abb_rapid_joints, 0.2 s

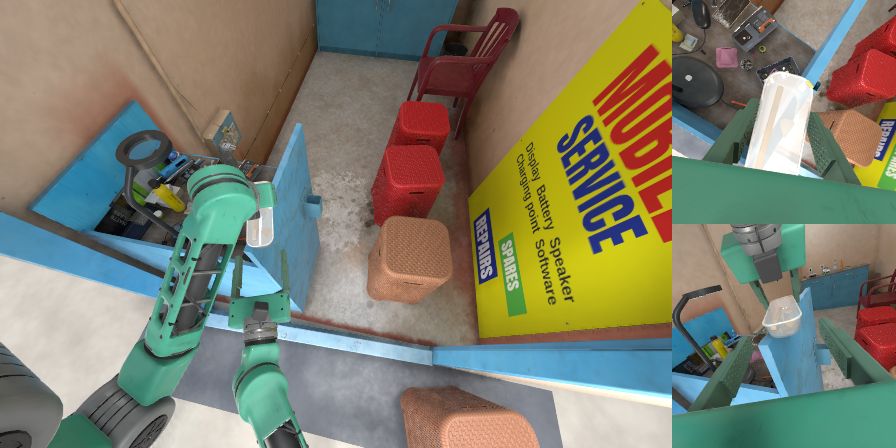R joints -71 -22 24 98 108 27 57, 273 289 258, 65 76 0, 76 -65 0, 88. L joints 14 -51 69 106 18 -115 69, 373 412 268, 36 45 -82, 77 -63 0, 62. Torso joints 314. Base. Camera 248 43 758, 35 32 -88, 67 -75 0
T_ROB_R: MoveAbsJ [-71.1,-21.9,24.2,98.2,107.6,27.3,56.5], vmax, fine, tool0;
T_ROB_R: g_MoveTo 88.0;
T_ROB_L: MoveAbsJ [13.5,-51.4,68.9,105.6,17.7,-114.9,68.6], vmax, fine, tool0;
T_ROB_L: g_MoveTo 61.6;
Set_torso [313.8];
Set_base [0.0,0.0,0.0];

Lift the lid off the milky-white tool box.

T_ROB_R: MoveAbsJ [-69.2,-17.0,24.7,92.7,110.7,24.8,55.0], vmax, fine, tool0;
T_ROB_R: g_MoveTo 78.0;
T_ROB_L: MoveAbsJ [13.6,-51.4,69.1,105.3,18.0,-115.2,68.6], vmax, fine, tool0;
T_ROB_L: g_MoveTo 50.0;
Set_base [0.1,-0.1,0.0];
